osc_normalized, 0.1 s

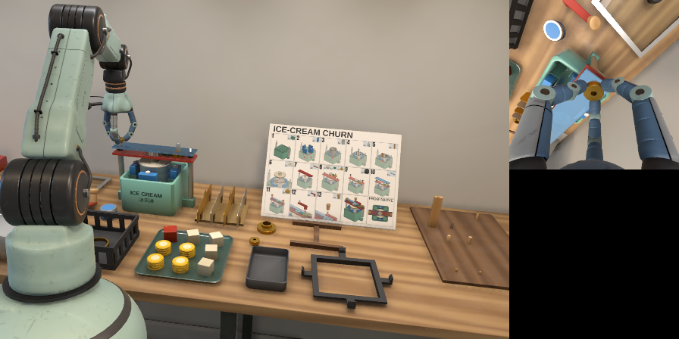R 587 28 213, 0 0 -100, 100 -2 0, 23, tips 0 -20 146, 18 9 146, -16 11 146. Base. Camera -735 -312 679, 92 -6 -39, -5 -100 5

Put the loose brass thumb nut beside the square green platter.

[0.001, 0.001, 0.002, -0.004, 0.004, 0.355, 0.88, 0.000, 0.000, 0.000, 0.000, 0.000, 0.000, 0.000, 0.000, 0.000, 0.000, 0.000, 0.000]
